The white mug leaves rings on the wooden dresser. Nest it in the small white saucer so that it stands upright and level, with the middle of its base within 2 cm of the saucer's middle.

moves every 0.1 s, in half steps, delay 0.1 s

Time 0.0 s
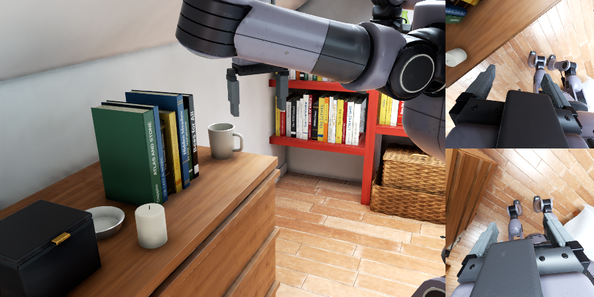C521 R590561497500600501595500530094e658517519 L515562464501600499595500530094e497509394

hold
R500504500 L500504500
R500518500e500518500 L500518500e500518500
R500536500e500536500 L500536500e500536500
R500550500e500548500 L500550500e500548500
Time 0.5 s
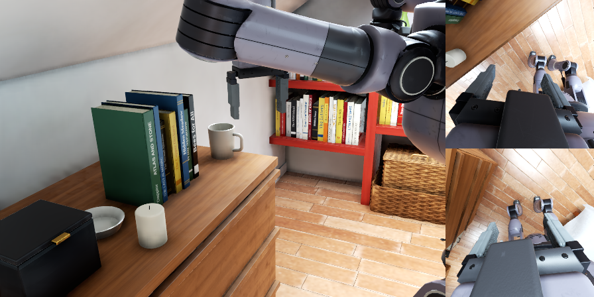C521 R590563497500600501595500530094e658519519 L515565464501600499595500530094e497510394

R500554500e500550500 L500554500e498550499
R500550500e500548500 L500550500e498548499
R500546500e500544500 L500546500e500546500
R500544500e500544500 L500544500e500544500
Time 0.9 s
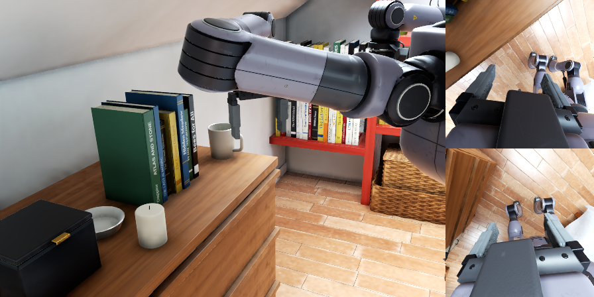C521 R590574497500600501595500530094e658529519 L515575464501600499595500530094e496520394

R500538500e500542500 L500538500e500540500
R500524500e501532498 L500524500e503530499
hold
hold
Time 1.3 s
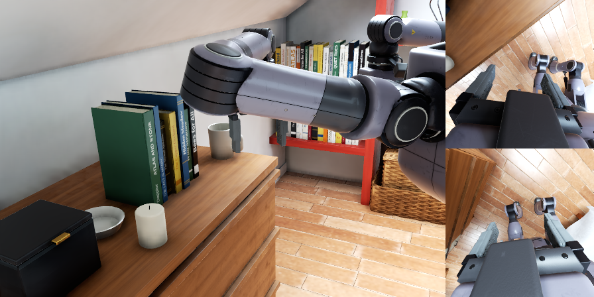C521 R590581497500600501595500530094e658537519 L515582464501600499595500530094e496529394

hold
hold
hold
L494498523504498501500
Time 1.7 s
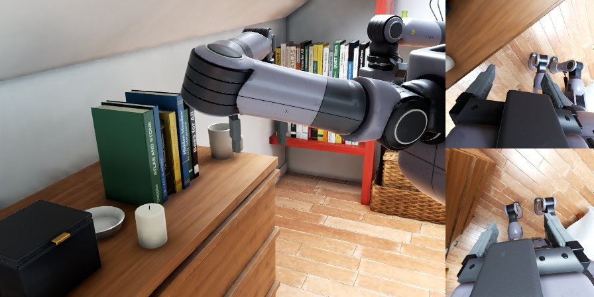C521 R590581497500600501595500530094e658537519 L515582464501600499595500530094e497529394

L486496550508494503500
L476494583511490506500
L469490602514488507500
L468488616516486508500
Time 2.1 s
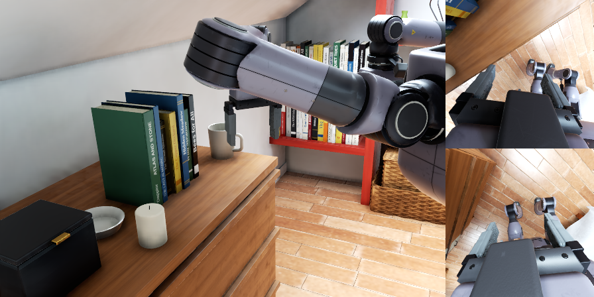C521 R590581497500600501595500530094e658537519 L512581476497600504594501535094e498521401

L468488618518486509500
L466490617518486509500
L464488617519486507500
L466488617519484507500
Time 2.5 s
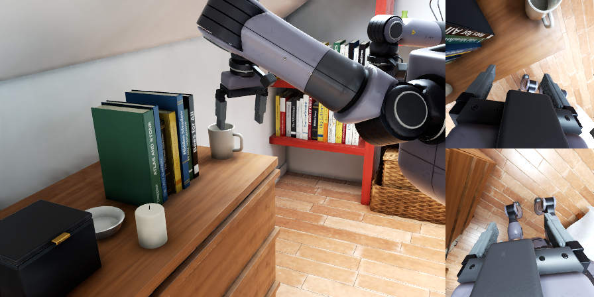C521 R590581497500600501595500530094e658537519 L504579499490598515590502545094e503510418

L466490617518484509500
L466494617520486509500e516514585
L465504615520486509500e515526582
L465524602518486509500
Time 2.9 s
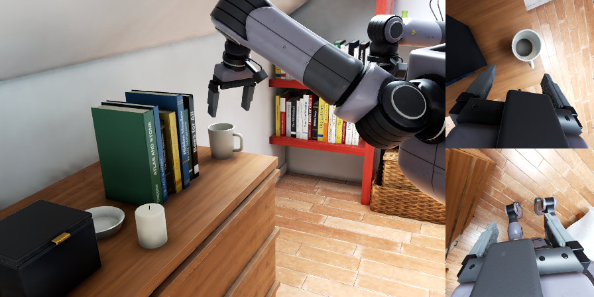C521 R590580497500600501595500530094e658537519 L497578523482595525584501554094e507510437

L472538588516488508500e515536569
L481544557511490506500e503540544
L489538526508494503500
L494522506
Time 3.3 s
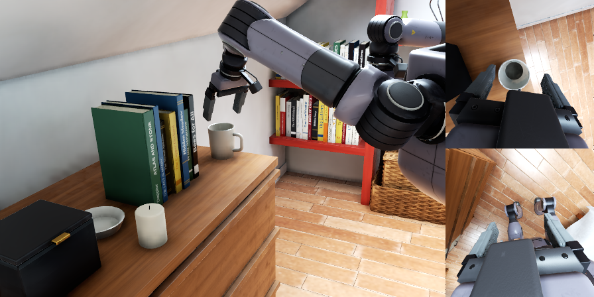C521 R590581497500600501595500530094e658537519 L492586538476592531580501560094e510517450

hold
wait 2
L500500500
hold
L496506499
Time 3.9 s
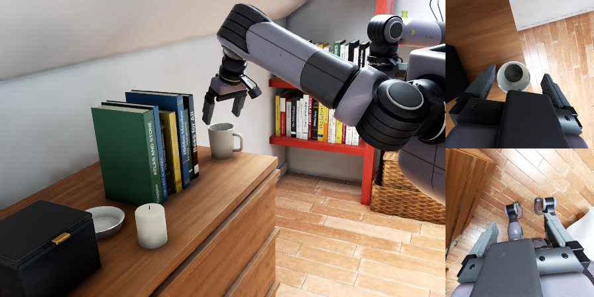C521 R590581497500600501595500530094e658537519 L492587538475591533579500561094e509519451

L490518492
L487534489
L492546493
L499552497
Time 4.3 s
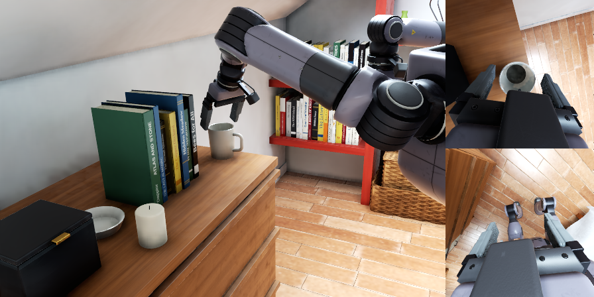C521 R590581497500600501595500530094e658537519 L490592537475591533579500561094e508520450

L502552501
L500542500
L500532500
L499520502500500500460
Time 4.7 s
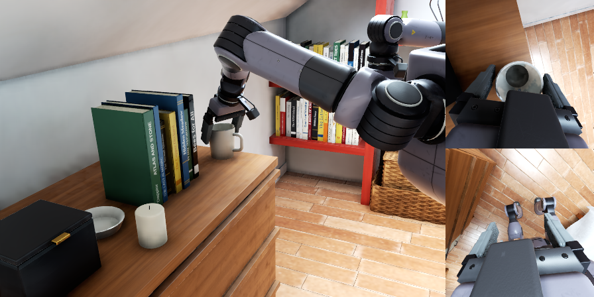C521 R590581497500600501595500530094e658537519 L490602537475591533579500561094e508524452

L500512500500500500460
L500506500500500500460
L500502500
hold
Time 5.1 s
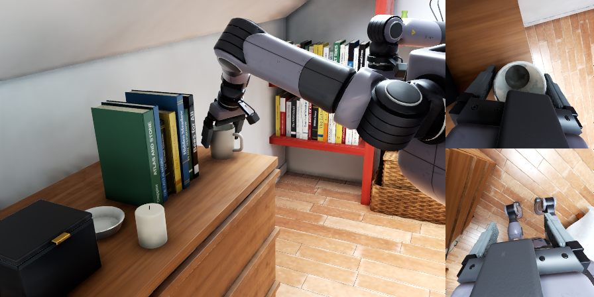C521 R590581497500600501595500530094e658537519 L490604537475591532579500561089e508525453

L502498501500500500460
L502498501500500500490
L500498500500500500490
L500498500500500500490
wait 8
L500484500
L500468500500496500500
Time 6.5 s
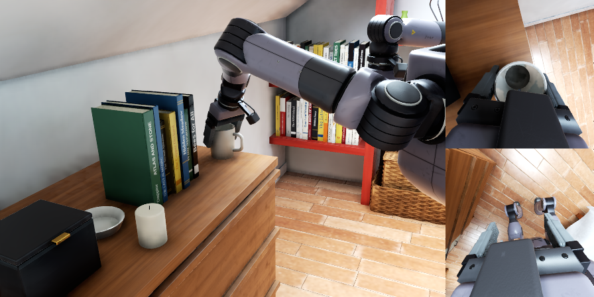C521 R590581497500600501595500530094e658537519 L490604537475591532579500561080e508525453

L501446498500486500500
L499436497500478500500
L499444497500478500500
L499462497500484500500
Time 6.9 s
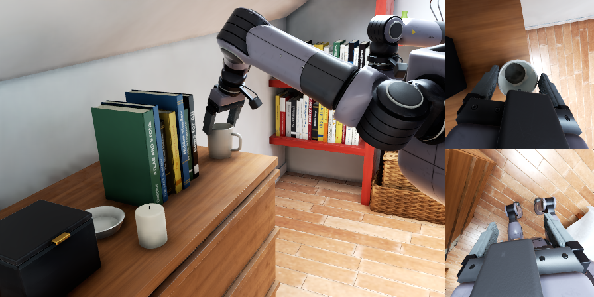C521 R590581497500600501595500530094e658537519 L490593537472591530572500569082e509521452

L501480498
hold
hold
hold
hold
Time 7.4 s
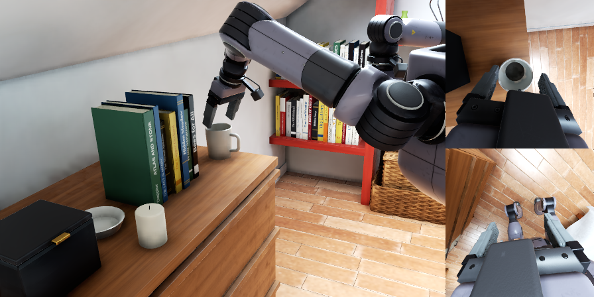C521 R590581497500600501595500530094e658537519 L490589537470591528569500572082e511518452

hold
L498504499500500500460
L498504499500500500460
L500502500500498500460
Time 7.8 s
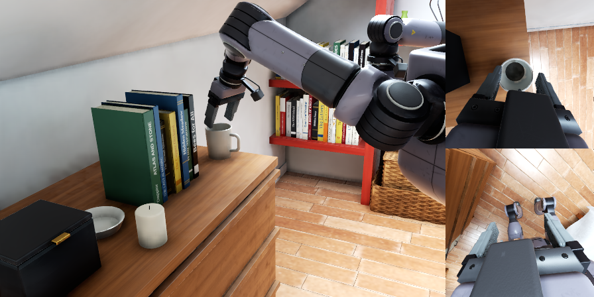C521 R590581497500600501595500530094e658537519 L490590536470591528569500572070e510518452

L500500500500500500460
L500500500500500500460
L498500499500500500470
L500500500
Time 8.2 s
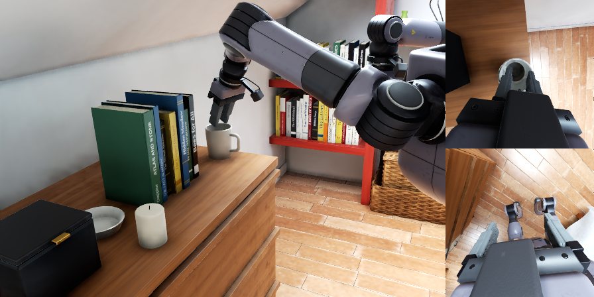C521 R590581497500600501595500530094e658537519 L490590536470591528569500573030e510518452

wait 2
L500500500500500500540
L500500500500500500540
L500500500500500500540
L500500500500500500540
